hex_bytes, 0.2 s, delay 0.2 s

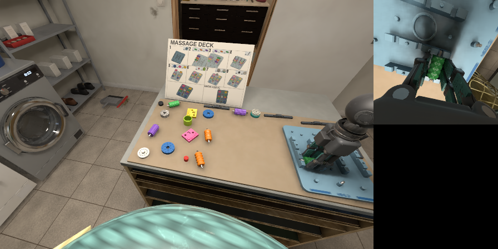R 448 483 285, 0 100 1, -18 1 -98, 33. Camera 537, 0 73 69, 100 0 0

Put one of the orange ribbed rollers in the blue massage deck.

6A68126D28067F988DB4B
